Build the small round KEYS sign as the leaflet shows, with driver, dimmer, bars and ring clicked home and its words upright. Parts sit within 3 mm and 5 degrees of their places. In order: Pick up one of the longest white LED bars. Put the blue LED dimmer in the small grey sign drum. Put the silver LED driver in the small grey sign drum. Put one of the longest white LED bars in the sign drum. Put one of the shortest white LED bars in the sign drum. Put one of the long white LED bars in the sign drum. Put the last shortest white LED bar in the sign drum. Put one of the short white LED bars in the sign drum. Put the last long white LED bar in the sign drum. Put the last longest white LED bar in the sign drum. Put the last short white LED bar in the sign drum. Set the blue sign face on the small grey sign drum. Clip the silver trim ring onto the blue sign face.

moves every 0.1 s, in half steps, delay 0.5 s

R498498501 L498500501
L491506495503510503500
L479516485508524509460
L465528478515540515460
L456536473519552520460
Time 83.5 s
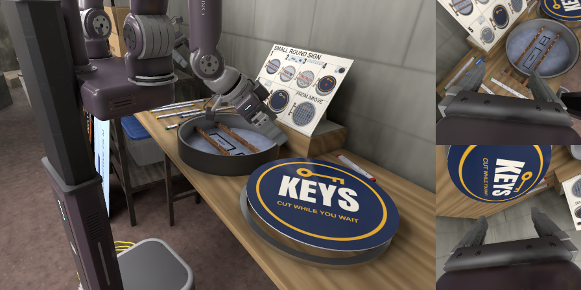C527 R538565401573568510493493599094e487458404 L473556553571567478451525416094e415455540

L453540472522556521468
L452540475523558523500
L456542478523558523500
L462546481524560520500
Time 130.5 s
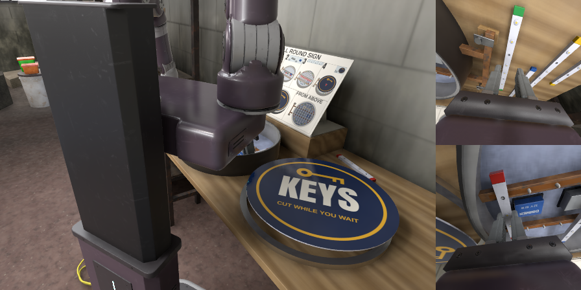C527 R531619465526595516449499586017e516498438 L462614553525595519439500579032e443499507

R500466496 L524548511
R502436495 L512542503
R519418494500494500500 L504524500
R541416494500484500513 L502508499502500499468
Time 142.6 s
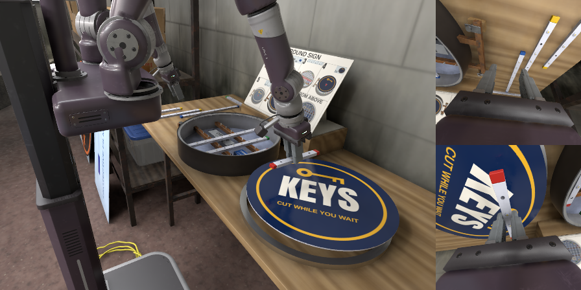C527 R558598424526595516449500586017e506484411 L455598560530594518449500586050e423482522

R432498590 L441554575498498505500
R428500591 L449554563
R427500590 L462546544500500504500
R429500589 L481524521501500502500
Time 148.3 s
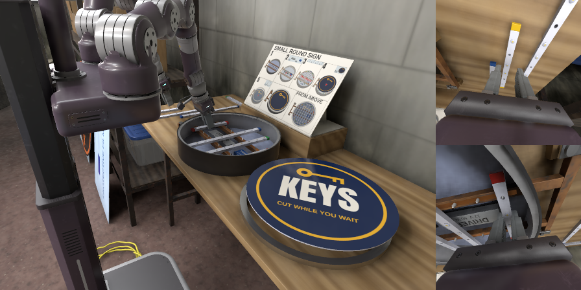C527 R494619528526595517450499586017e470506483 L441613578527595516448500586032e418496540

R510414476 L502524499
R521412458499500498523 L499508498500500500468
R493520505500500500500 L501502497
hold
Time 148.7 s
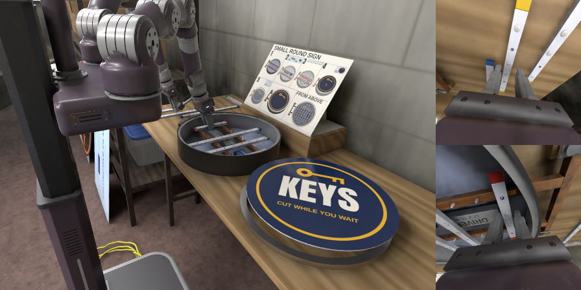C527 R494619529526595516450499586027e470505483 L450624584526595515448500586032e424506545

L500502500500500500510
hold
hold
L498498496500500500490
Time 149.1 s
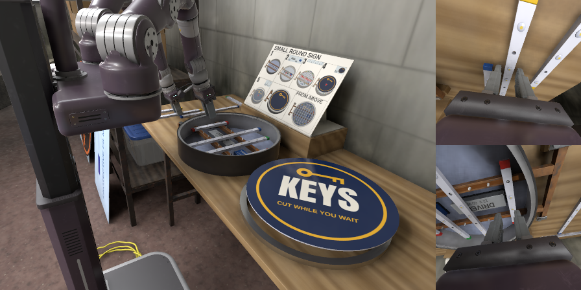C527 R496603524527595517450498586049e471493480 L451629584526595516448500586032e426511546

R500500496
hold
R505492487 L499498498500500500468
R518474466 L498498496502502499500
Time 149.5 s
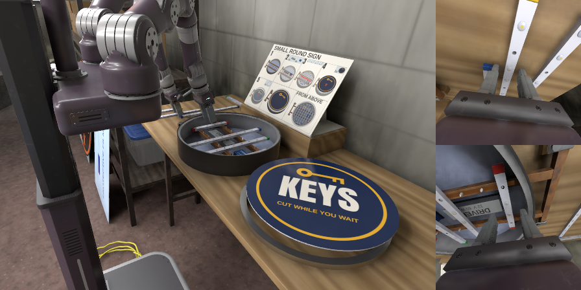C527 R494611528526595517450499586050e470497482 L451629584526595516448500586042e426511546

R533458445502500499500
R543448427 L498498496
R546442420501500497500 L498482496
R549442416 L500450496
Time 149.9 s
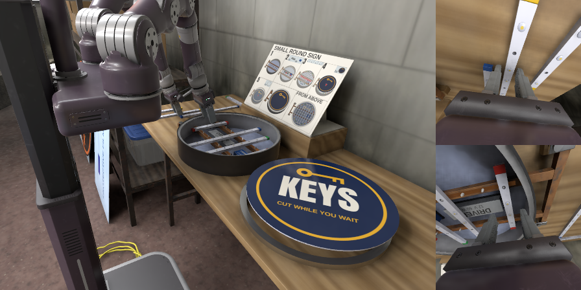C527 R494611528526595517450499586050e470497482 L451629584526595515448500586032e426511546

R550446414 L509426481
R551452411499500498500 L526424450
R554462408 L541434422
R555470405 L548444408
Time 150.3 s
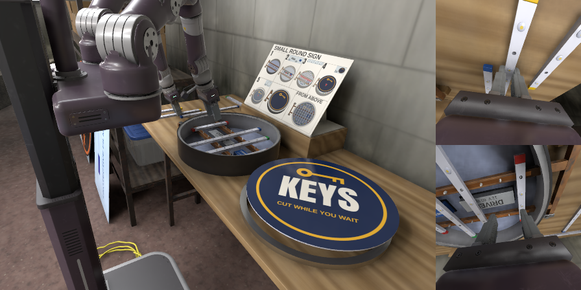C527 R500603518527595518449498586050e475487477 L451629584526595516449500586017e425511546

R557476404501502497500 L550452403
R557482404500502496500 L550456403
R557486404 L551458400
R558488406498500496500 L553462399
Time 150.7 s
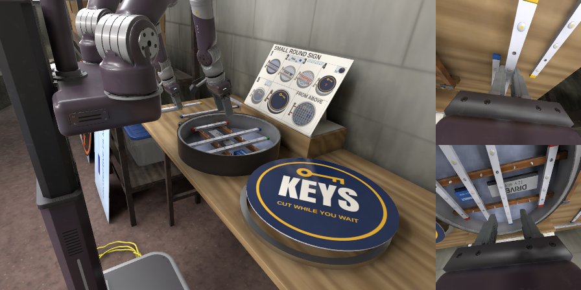C527 R511592501528594518449498586050e482475464 L453617580527595516449500586017e426500541

R560488405 L554468397
R560486405501500497500 L554472397
R560486405 L553478395
R558486406500502496500 L555484394497502497500
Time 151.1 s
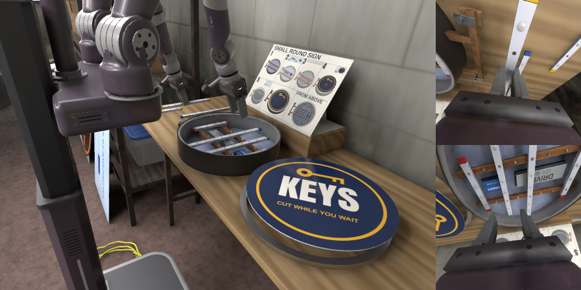C527 R523587482529594519449498586050e487470449 L464606561526595517449499586017e431489526

R554488412 L555490394
R545490427 L555494394
R531494450 L555498394
R516496476 L555500394e543502443
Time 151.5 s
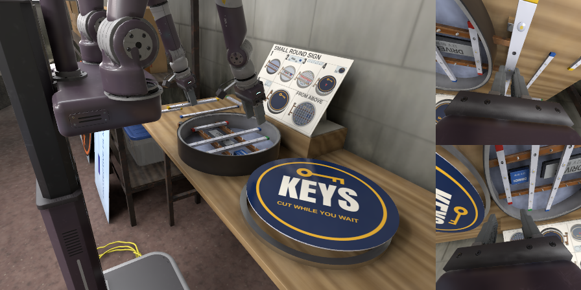C527 R537584460531593520449498586050e491469429 L476599538526595517449499586017e437481509

R503498492499500498500 L553502395e542506441
L553504395e542510441
L553506395
L553508395
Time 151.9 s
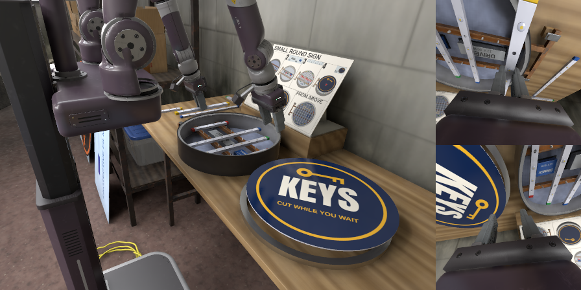C527 R547582445532593520450499586050e493470421 L486597519527595517449499586017e443480500

L553512395
L553512395
L546516409
L532526432497502499500
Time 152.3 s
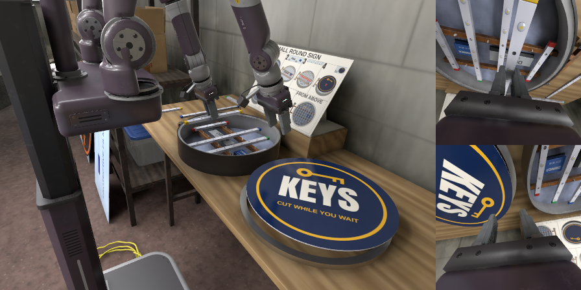C527 R549582442532593520449499586050e493471419 L498598498526595517449499586017e452481488

L520526459
L507514482
hold
hold
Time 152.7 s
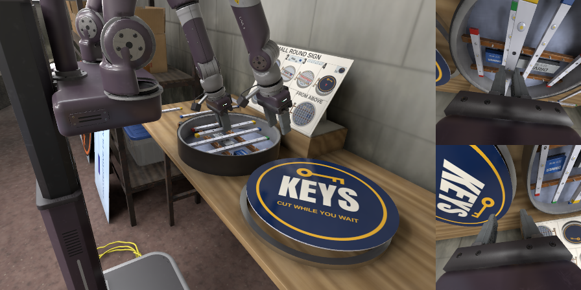C527 R549582441533592520450500586050e493471419 L509601476526595517449499586017e463484474

hold
hold
hold
hold
